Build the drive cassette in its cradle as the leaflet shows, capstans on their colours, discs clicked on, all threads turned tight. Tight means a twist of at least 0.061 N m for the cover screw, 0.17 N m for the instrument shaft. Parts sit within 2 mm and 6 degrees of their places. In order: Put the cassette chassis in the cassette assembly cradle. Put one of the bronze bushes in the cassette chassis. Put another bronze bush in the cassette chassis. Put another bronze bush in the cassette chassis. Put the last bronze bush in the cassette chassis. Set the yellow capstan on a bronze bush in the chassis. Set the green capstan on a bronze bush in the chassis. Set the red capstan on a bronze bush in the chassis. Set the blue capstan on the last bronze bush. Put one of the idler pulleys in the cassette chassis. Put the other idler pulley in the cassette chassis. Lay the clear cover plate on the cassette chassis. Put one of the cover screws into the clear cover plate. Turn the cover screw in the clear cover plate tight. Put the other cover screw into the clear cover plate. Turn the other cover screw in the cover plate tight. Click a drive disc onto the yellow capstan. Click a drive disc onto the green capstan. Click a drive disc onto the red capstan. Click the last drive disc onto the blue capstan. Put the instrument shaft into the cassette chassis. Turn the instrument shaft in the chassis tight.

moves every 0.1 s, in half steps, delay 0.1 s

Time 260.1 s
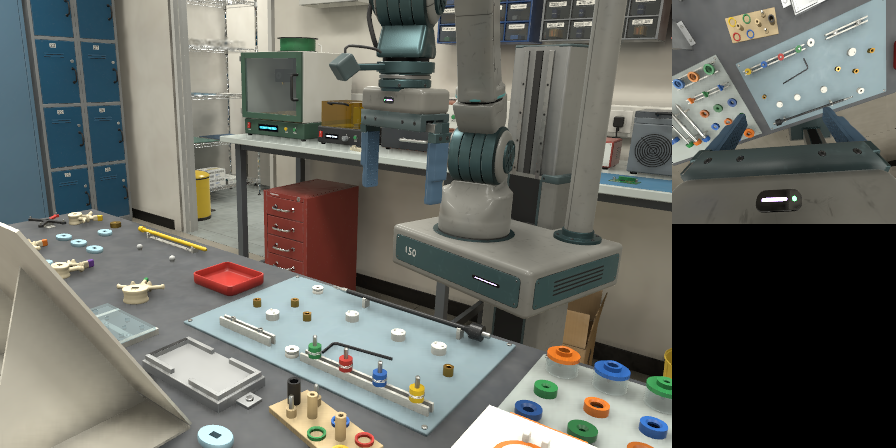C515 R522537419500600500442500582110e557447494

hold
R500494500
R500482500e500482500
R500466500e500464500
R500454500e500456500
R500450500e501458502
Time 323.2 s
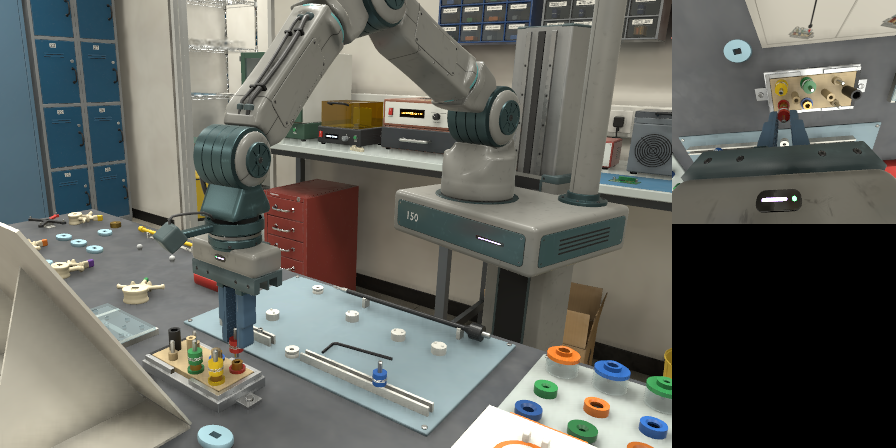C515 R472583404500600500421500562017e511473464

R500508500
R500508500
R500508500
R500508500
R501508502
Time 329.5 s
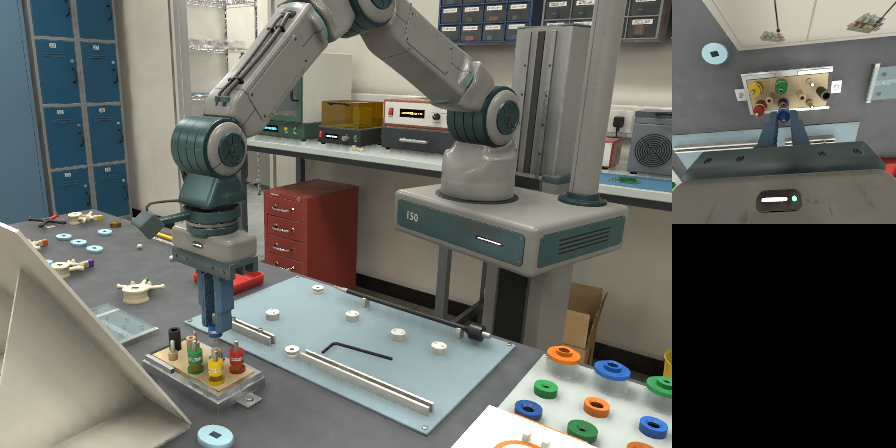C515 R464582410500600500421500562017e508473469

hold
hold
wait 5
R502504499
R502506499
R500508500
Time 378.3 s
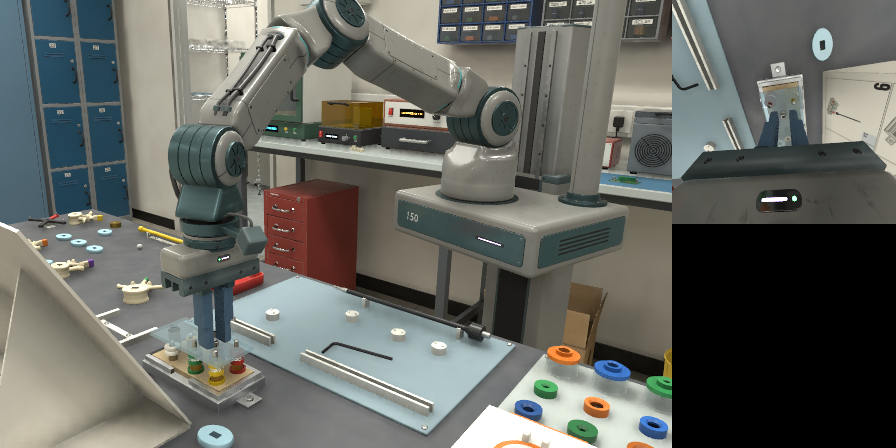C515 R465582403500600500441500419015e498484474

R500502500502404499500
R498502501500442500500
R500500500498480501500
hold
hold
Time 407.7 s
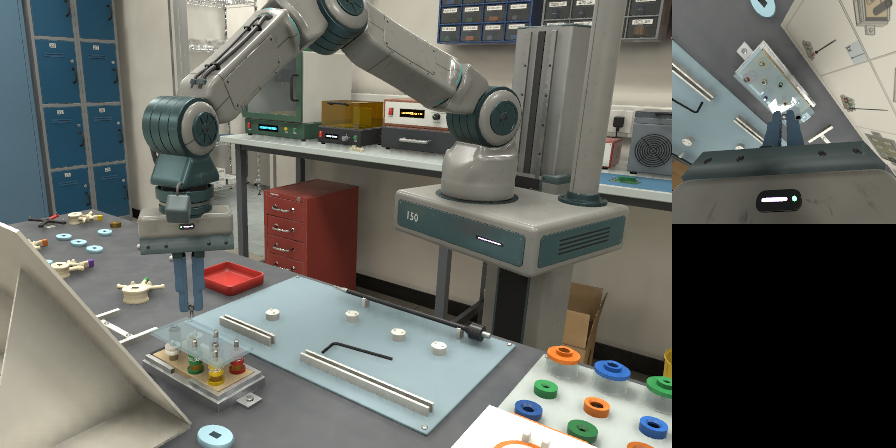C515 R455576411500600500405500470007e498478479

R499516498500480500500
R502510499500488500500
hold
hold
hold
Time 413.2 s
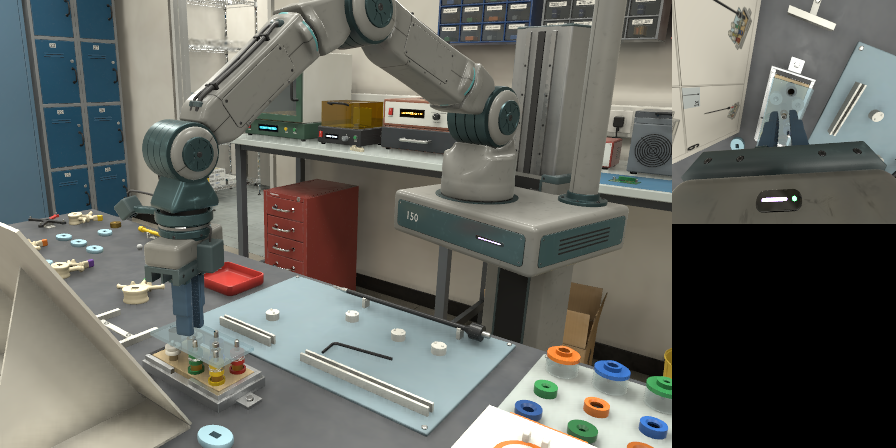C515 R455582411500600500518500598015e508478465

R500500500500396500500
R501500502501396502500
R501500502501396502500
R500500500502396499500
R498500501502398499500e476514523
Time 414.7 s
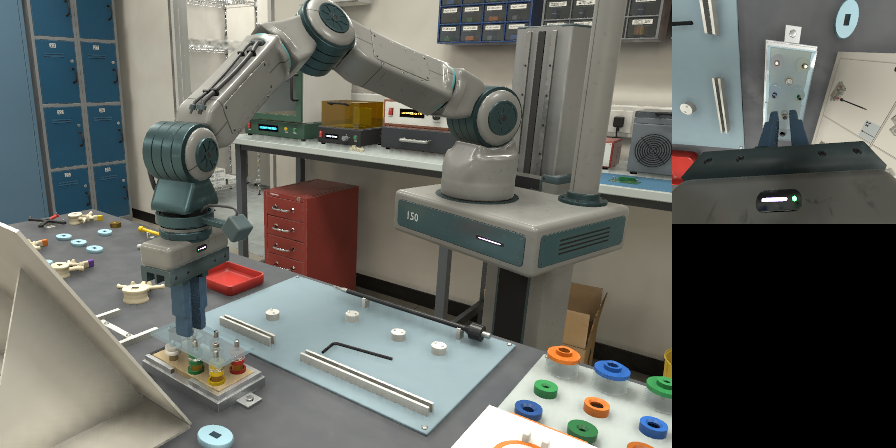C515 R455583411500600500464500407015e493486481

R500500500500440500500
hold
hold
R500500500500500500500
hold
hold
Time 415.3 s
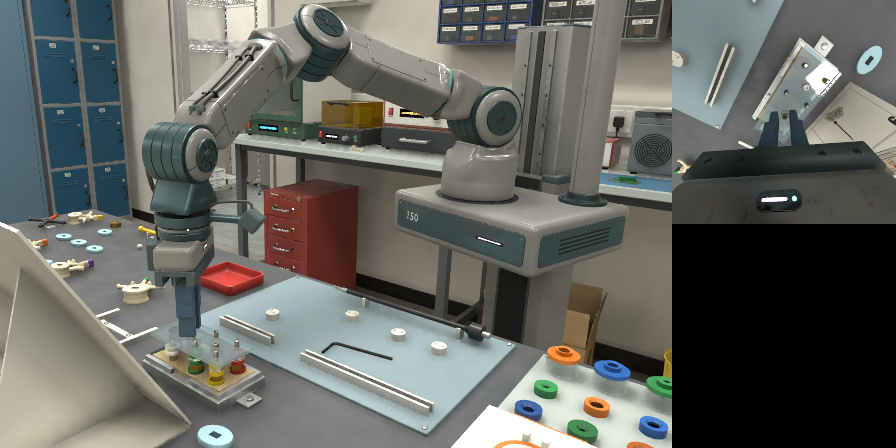C515 R455583411500600500500500400015e491488483

R500500500500544500485
R500500500500588500500
R502500499498602501500
R500498500498604501500
R500498500500604500500
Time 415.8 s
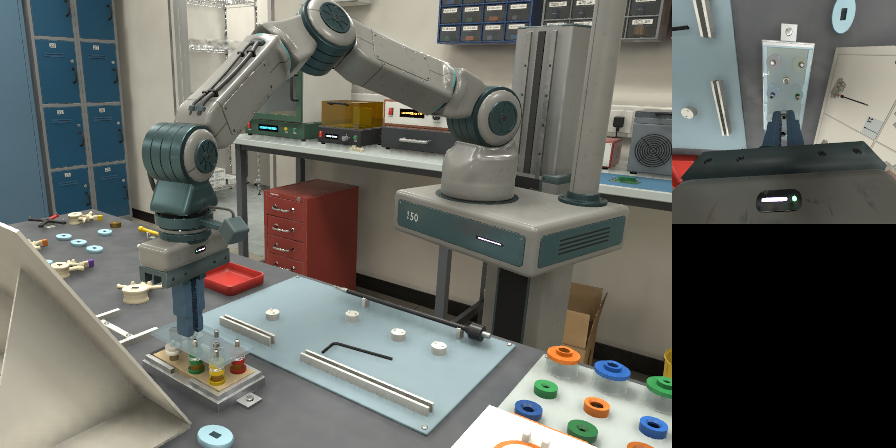C515 R455583411500600500442500418007e493486480

R500498500500604500500e511490487
R500498500498602501500
R500500500498602501500
R500500500500604500500
R500498500500604500500
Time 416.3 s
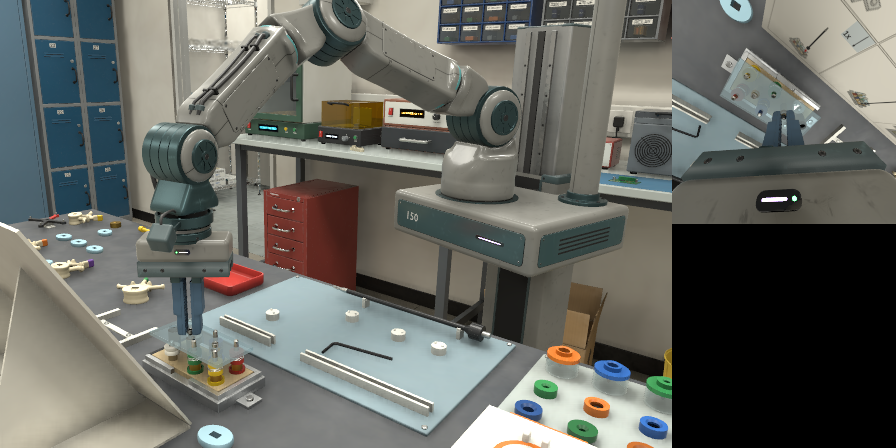C515 R455583411500600500400500503007e497482476

R500498500500602500500
R500500500498602501500
R500498500498604501500
R500498500500604500500
R500500500500602500500
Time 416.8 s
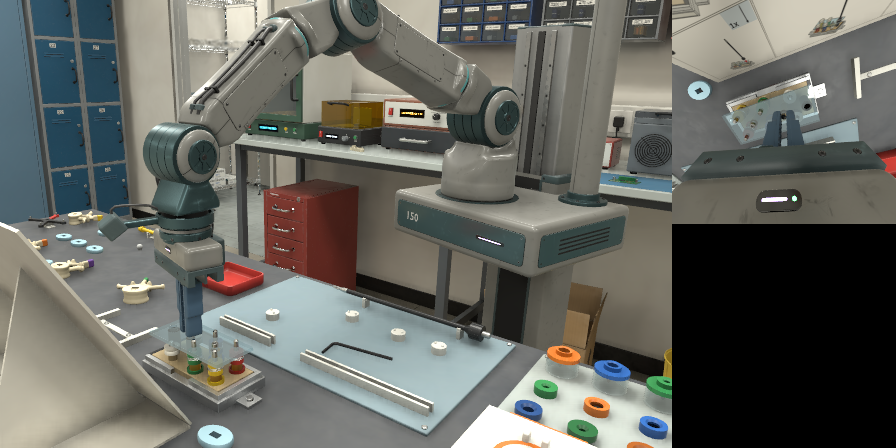C515 R455583411500600500447500585007e503479470

R498500501500602500500
R498500501500604500500
R498500501498604501500e514496485
R498500501498604501500
R498500501500602500500
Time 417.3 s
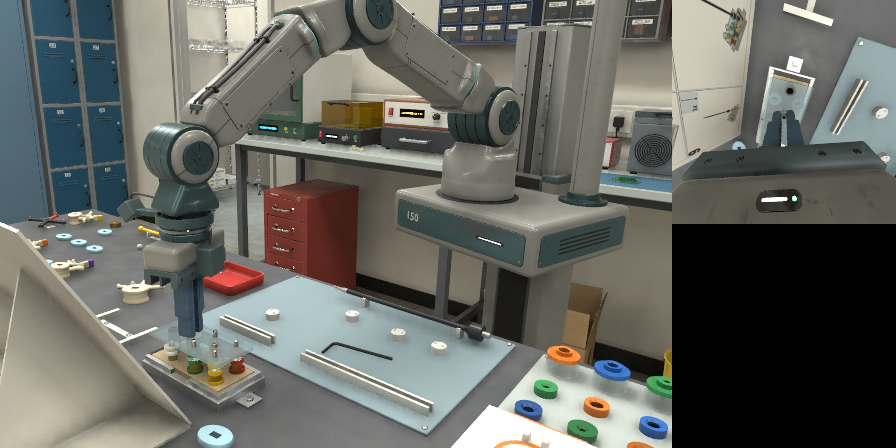C515 R455583411500600500541500591007e508478464

R499500503500602500500
R499500503500604500500
R499500503500604500500
R499500503500602500500
R499500503500602500500
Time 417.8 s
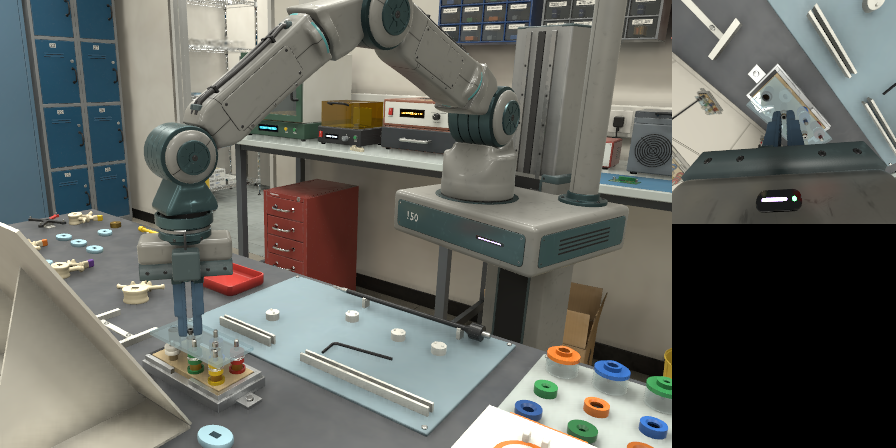C515 R455583411500600499599500516007e513478459

R501500502502596499500
R501500502502560499500
hold
hold
hold
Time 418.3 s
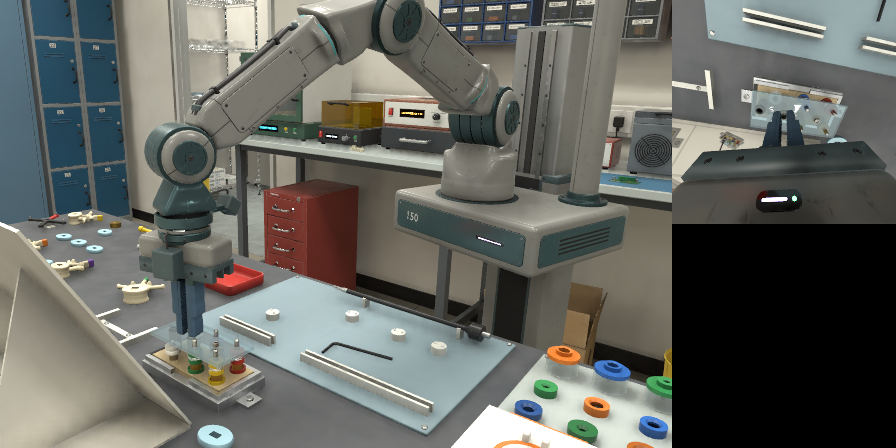C515 R455583411500600500592500461007e517479455

R501498502501458502510
R500496500501414502508
R498496501500398500500
R498498501502398499500e475496528
R500498500500398500500
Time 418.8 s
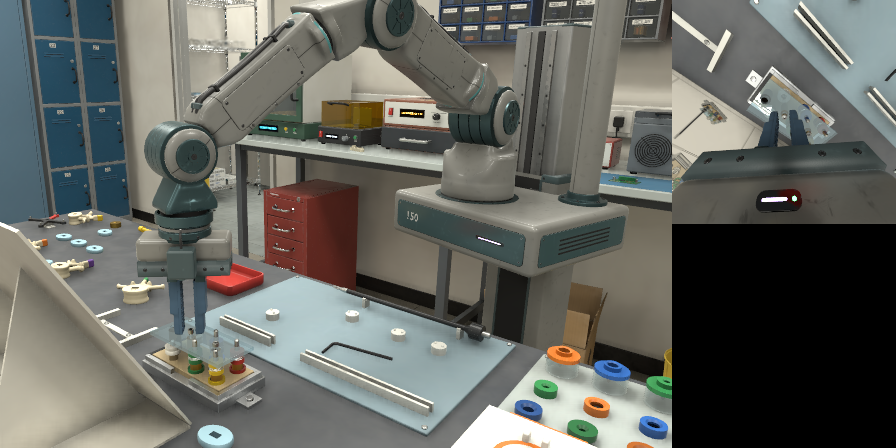C515 R455583411500600500598500521015e514478457

R499498498500396500500
R500498500500396500500
R500500500500398500500
R500500500500398500500
R500500500502398499500
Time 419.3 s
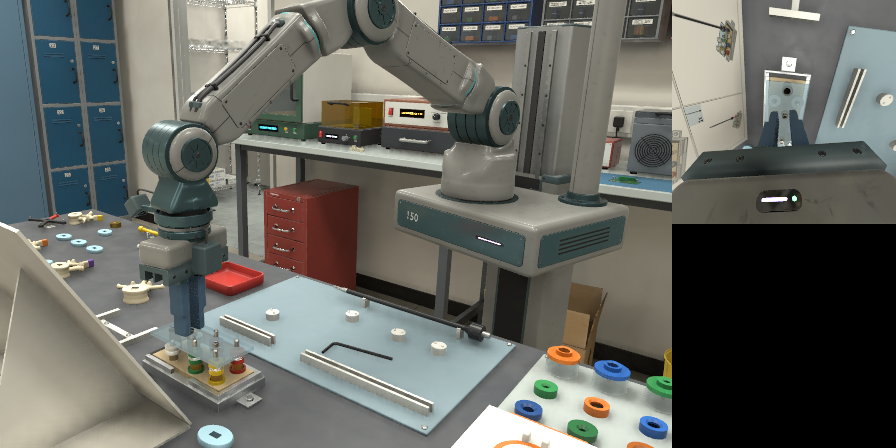C515 R455582411500600500537500593015e508478464

R500500500500398500500
R501500502500398500500
R501500502501398502500
R500500500500398500500
R500500500502398499500
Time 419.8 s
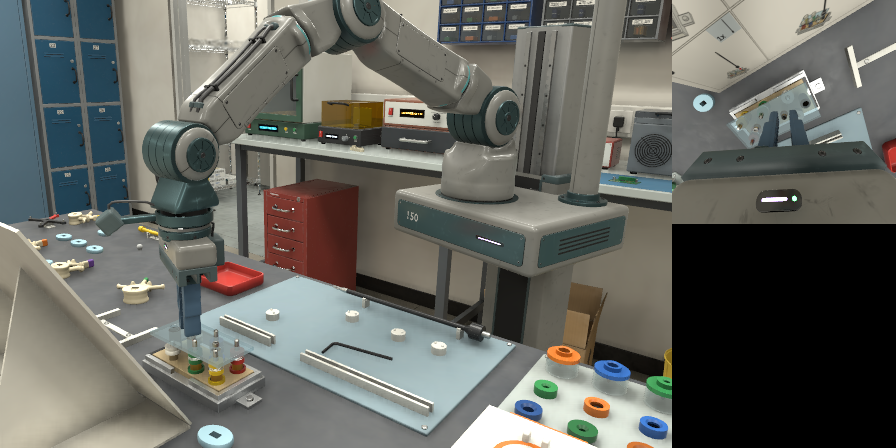C515 R455582411500600500444500583015e504479469

R499500503502398499500e477512524
R500500500500398500500
R500500500500398500500
R502502499500398500500
R500502500500398500500
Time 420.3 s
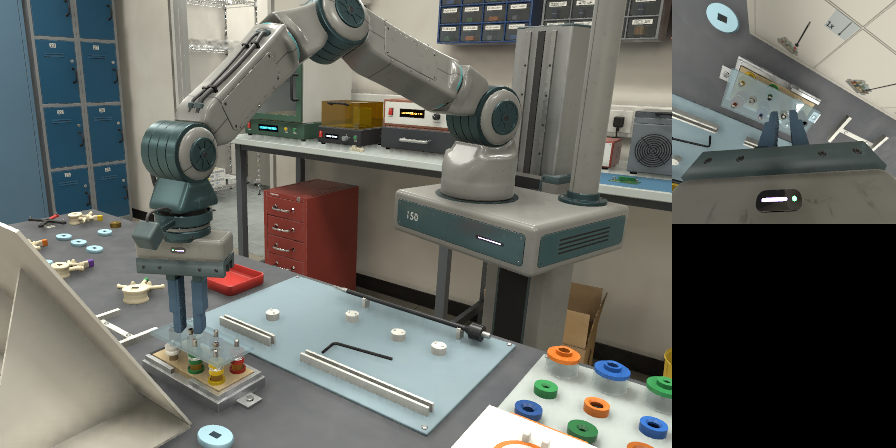C515 R455582411500600500400500500015e498482475

R499500503500398500500
R501500502500398500500
R502502499500398500500
R500502500500398500500e482520517
R500500500500396500500
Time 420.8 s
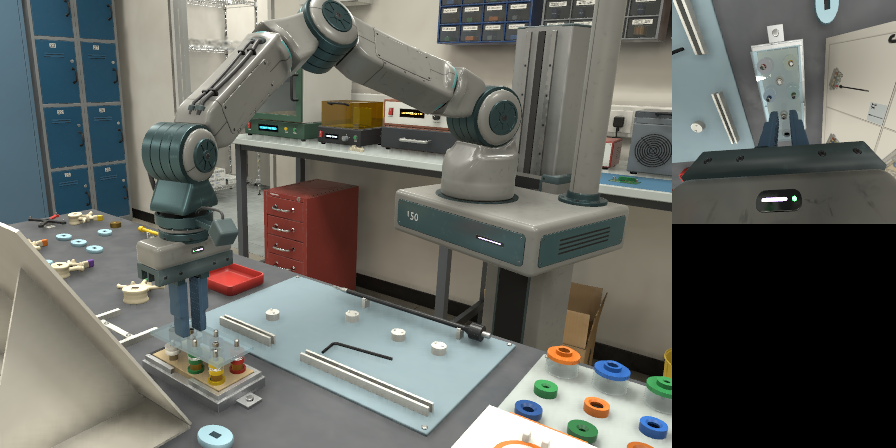C515 R455583411500600500444500417015e494485480

R500500500500404500500
R500500500500442500500
R498500501500480500500
R500500500
hold
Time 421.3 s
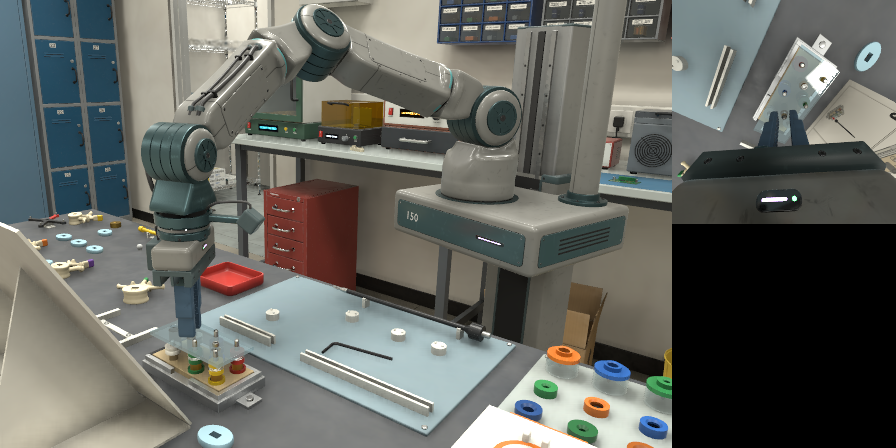C515 R455583411500600500497500400015e491488483

hold
hold
R500500500500544500485
R500500500500586500500
R500500500501602502500
R500500500501602502500e514486488
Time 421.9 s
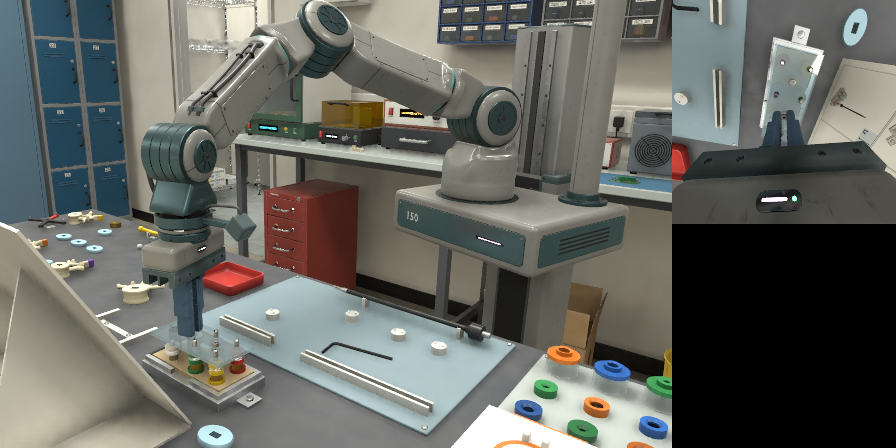C515 R455583411500600500456500410007e493487481

R500500500498602501500
R500500500498602501500
R500500500500604500500
R500500500500604500500
R500500500500602500500
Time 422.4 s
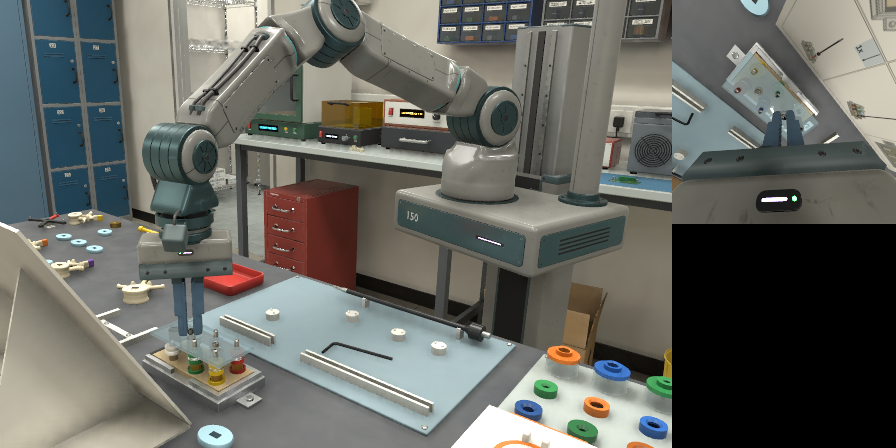C515 R455583411500600500401500486007e497483477

R500500500500602500500
R500500500500602500500
R500500500500602500500
R500500500500602500500e514494485
R500500500498602501500
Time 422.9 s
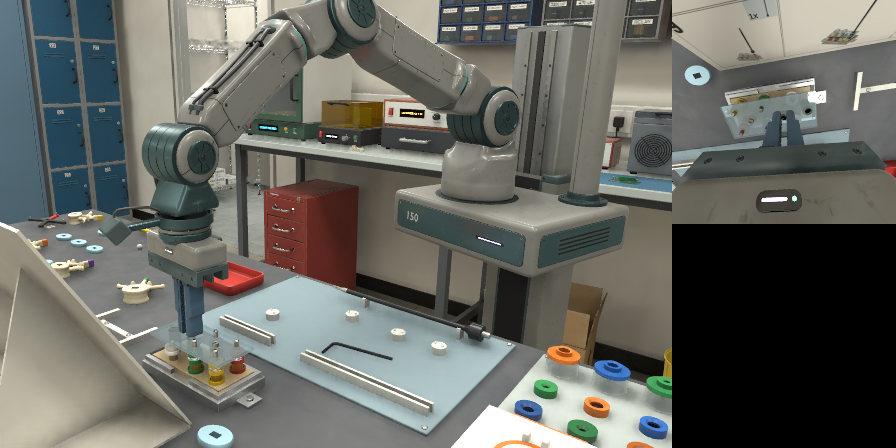C515 R455583411500600500433500574007e502480471

R500500500498602501500
R500500500500602500500
R500500500500602500500
R500500500500602500500
R500500500500602500500
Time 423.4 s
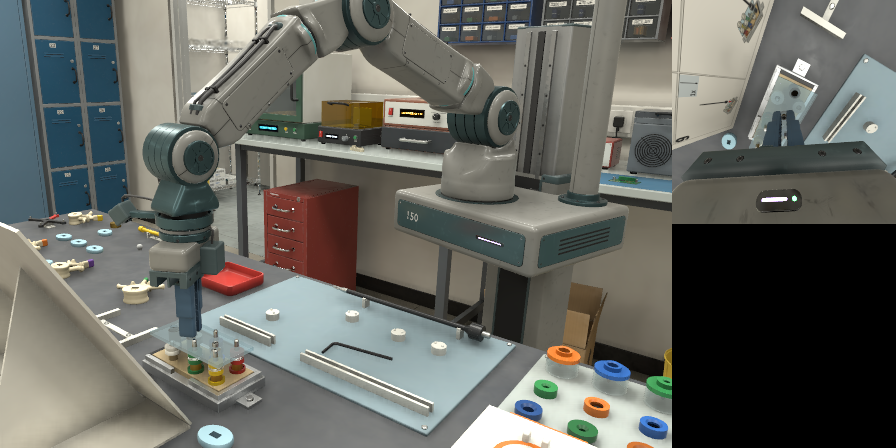C515 R455583411500600500524500597007e507478466

R500500500500602500500
R500500500500602500500
R500500500498602501500
R500500500498602501500
R500500500500602500500e515504482
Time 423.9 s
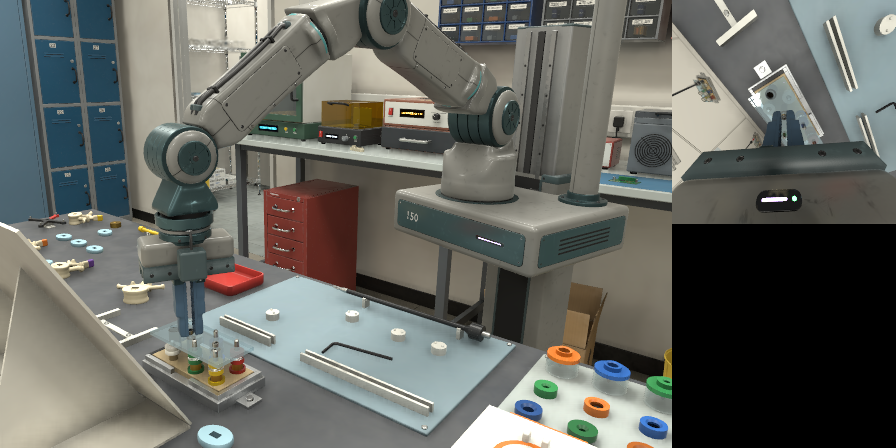C515 R455583411500600500594500535007e512478459

R500500500500602500500
R500500500500596500500
R500500500500560500500
R500500500500520500500
hold
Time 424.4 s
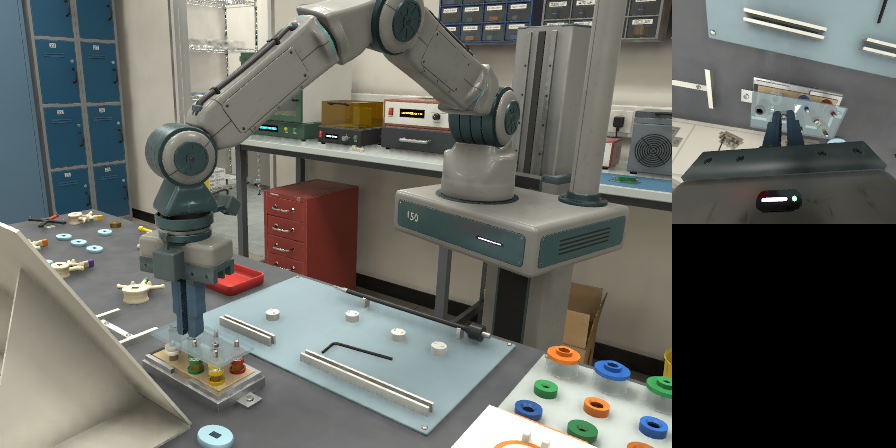C515 R455583411500600500592500461007e517479455

hold
R500498500500458500510
R500496500500414500508
R500496500500398500500
R500496500500398500500
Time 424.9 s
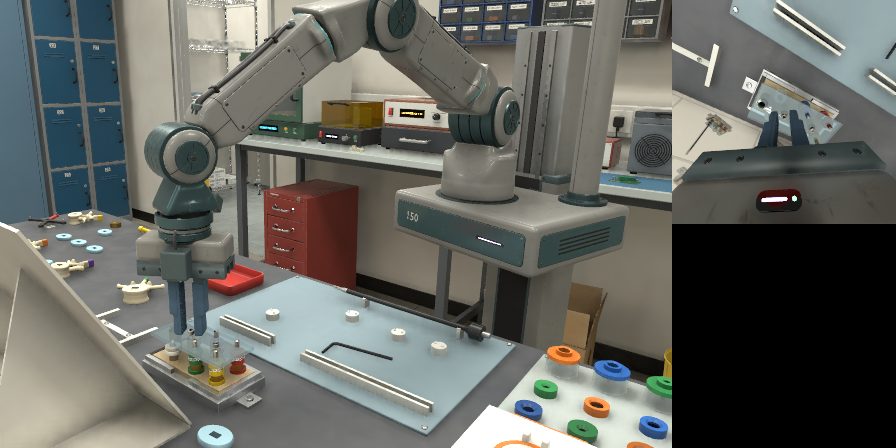C515 R455583411500600500600500501015e515479457

R498498501501400502500
R498498501501400502500
R500500500500398500500
R501500502502398499500e474502526
R501500502502398499500
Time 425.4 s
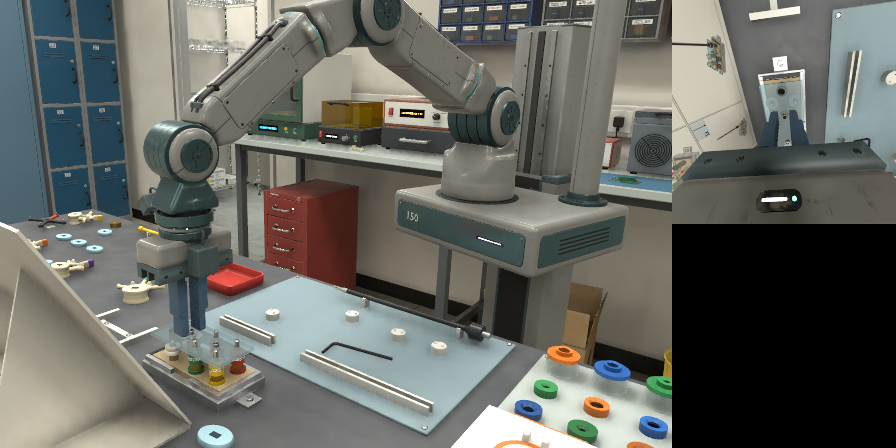C515 R455583411500600500556500583015e510478462

R500500500500398500500
R500500500500400500500
R500500500500400500500
R500500500500398500500
R500500500502398499500
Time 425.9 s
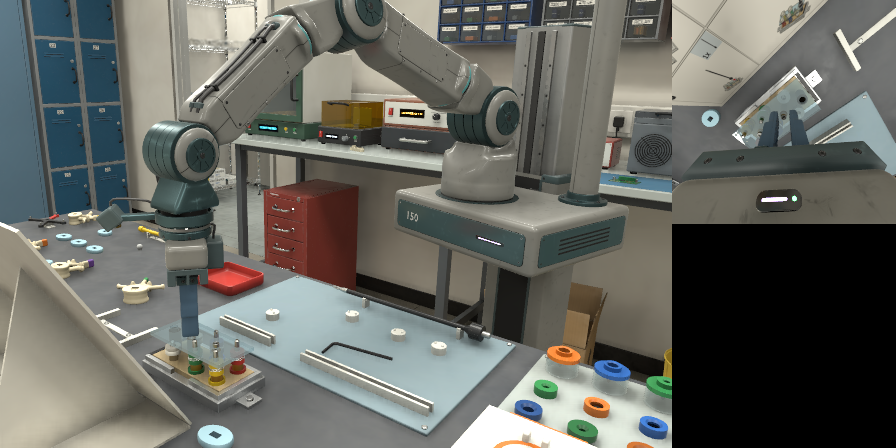C515 R455583411500600500463500593015e504479468

R501500502502400499500
R501500502500400500500
R500500500500398500500
R500500500500398500500
R500502500500398500500
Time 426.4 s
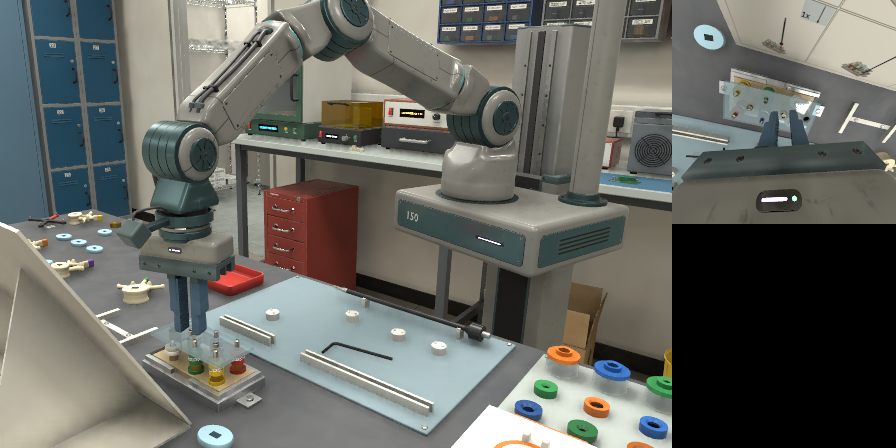C515 R455583411500600500403500522015e500481474

R500502500500398500500e480516521
R498502501501400502500
R498500501501400502500
R503500501502398499500
R500502500502398499500
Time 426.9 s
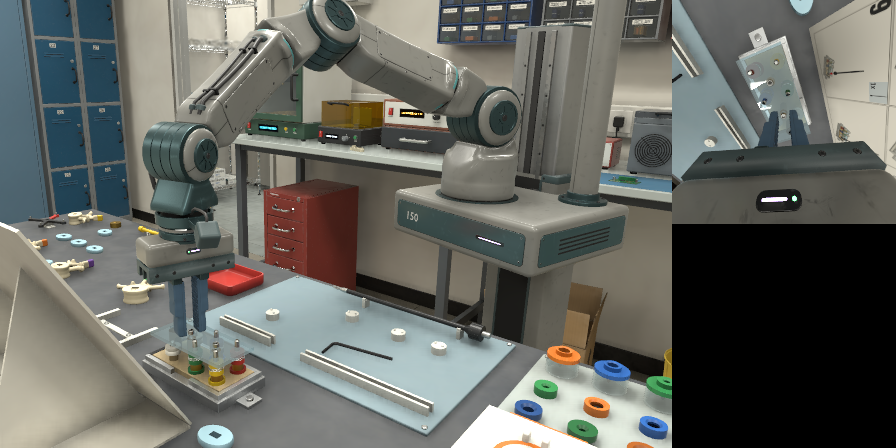C515 R455583411500600500426500433015e495484479

R500502500500400500500
R500500500500406500500e483518519
R500500500500442500500
R498500501500480500500
hold
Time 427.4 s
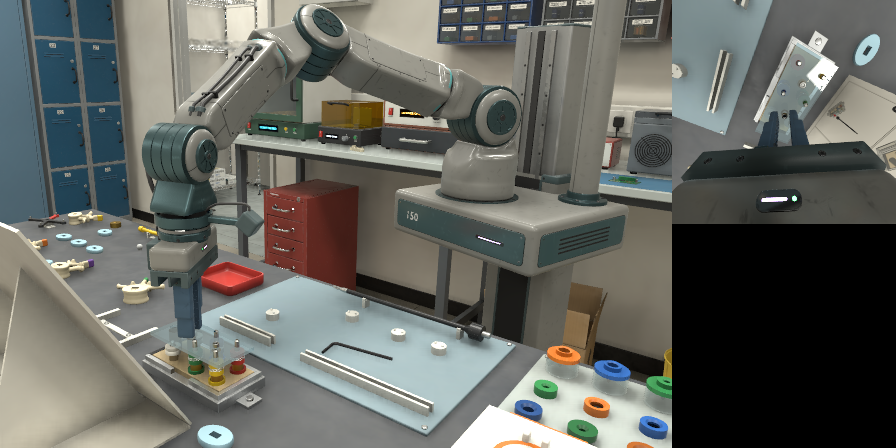C515 R455583411500600500491500400015e491488483

hold
R500500500500544500485
R502500499500586500500
R502500499498600501500
R500500500498602501500
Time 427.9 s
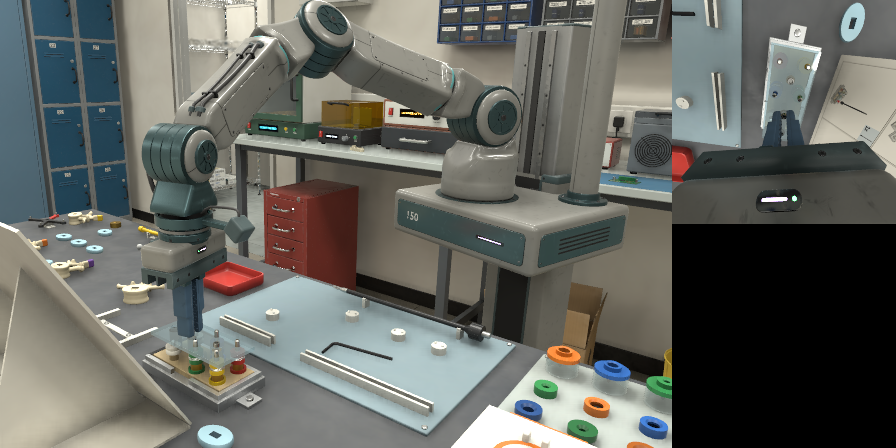C515 R455583411500600500452500412007e493487481

R500500500500602500500
R500500500500602500500
R499500498498602501500
R500500500498602501500
R499500498500600500500e513494486
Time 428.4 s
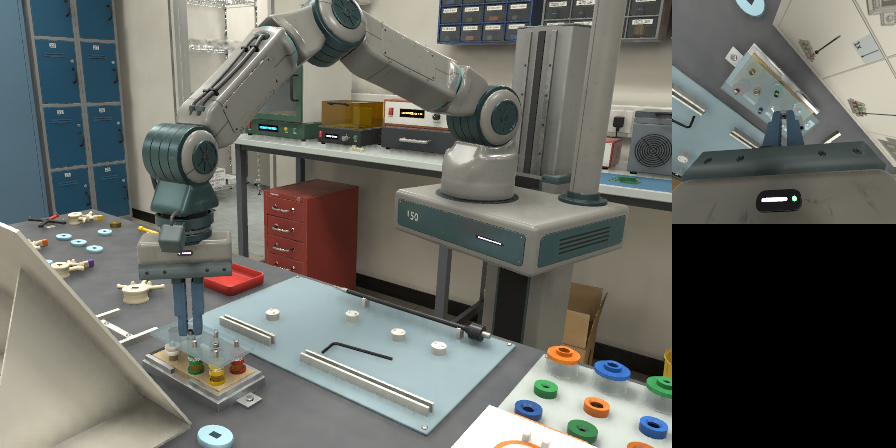C515 R455583411500600500401500490007e497483476

R499500498500600500500
R498500501498602501500
R497500499498602501500
R497500499500602500500
R497500499500602500500
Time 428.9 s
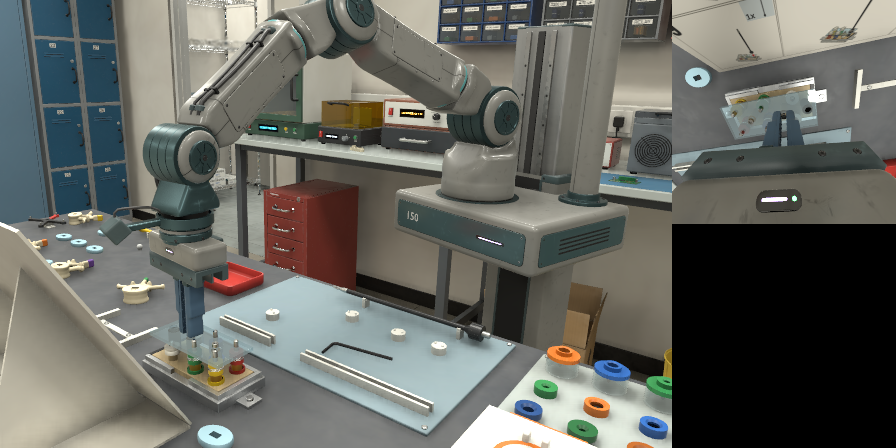C515 R455583411500600500435500576007e501480471

R497500499498602501500
R497500499498600501500
R498500501500600500500
R498500501500602500500
R498500501500602500500
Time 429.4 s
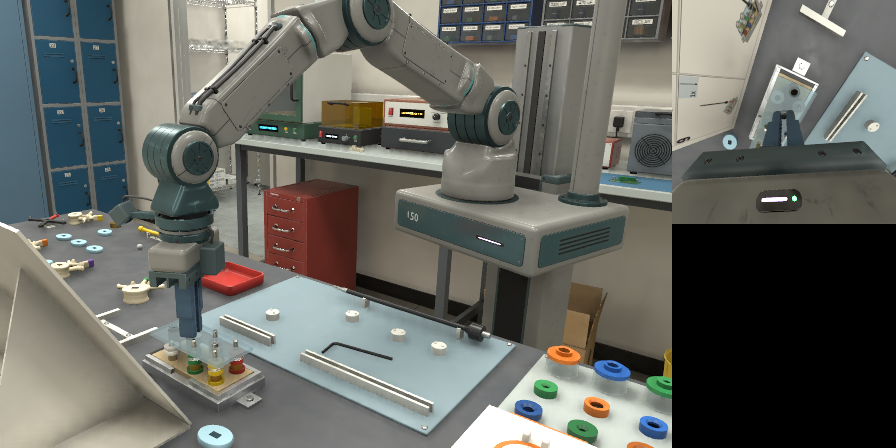C515 R455583411500600500526500597007e507479465

R498500501500602500500
R498500501501602502500
R499500503501600502500e517500481
R499500503500600500500
R499500503500602500500
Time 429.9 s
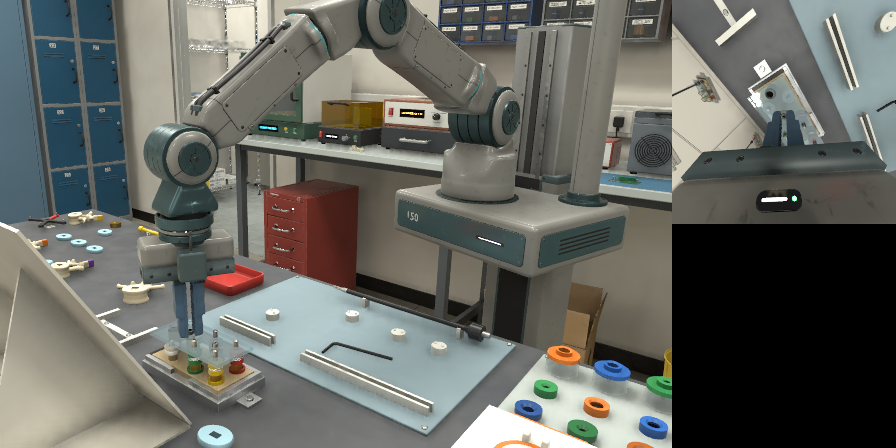C515 R455583410500600500594500534007e512478460

R499500503500602500500
R501500502500594500500
R501500502500558500500
R501500502502520499500
hold
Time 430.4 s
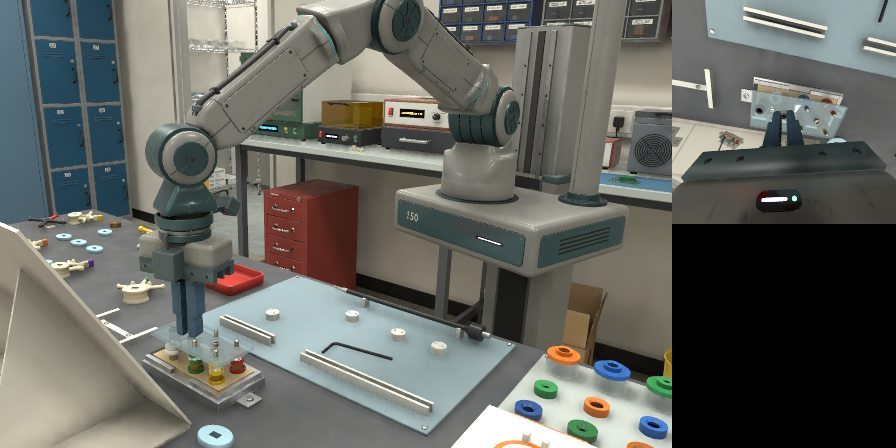C515 R455583411500600499592500461007e517479455

hold
R501498502500454500510
R500498500501408502508
R500496500501392502500
R500496500500390500500
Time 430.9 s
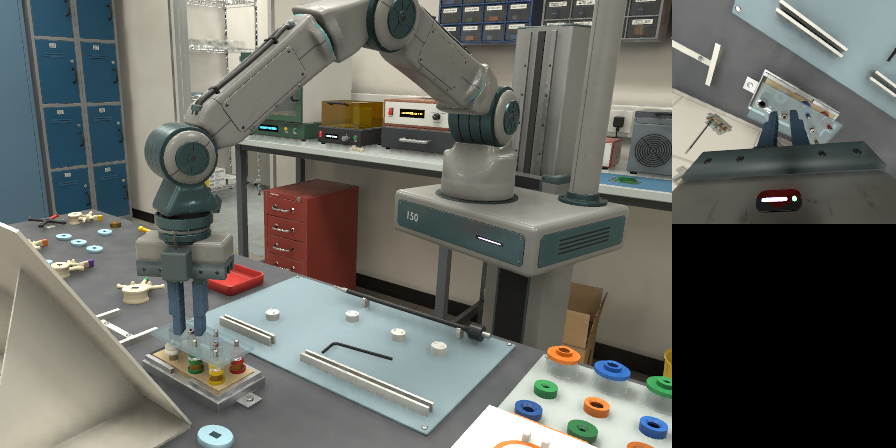C515 R455583411500600500600500504015e515479457

R498498501502392499500
R500498500502392499500e474500526
R502500499500392500500
R498498501500392500500
R500500500500392500500
